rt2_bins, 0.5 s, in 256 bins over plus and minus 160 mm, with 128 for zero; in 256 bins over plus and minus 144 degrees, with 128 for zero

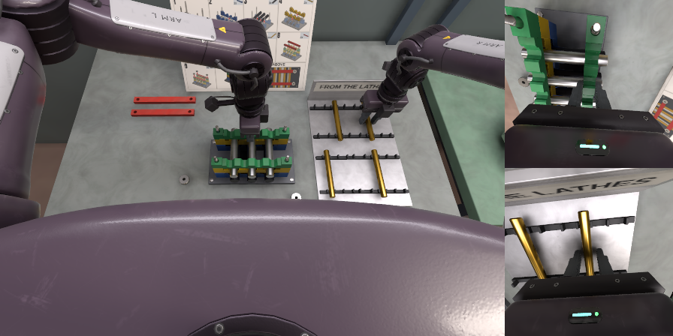R 545 -380 16, 0 0 -100, 0 -100 0, 29. L 451 4 92, 0 0 -100, 100 1 0, 22. Base. Head 0 68. Camera 115 -2 670, 37 0 -93, 0 -100 0

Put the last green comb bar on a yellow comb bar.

0 129 128 128 128 128 128 187 128 128 128 128 128 128 255 128 128 128 128 128
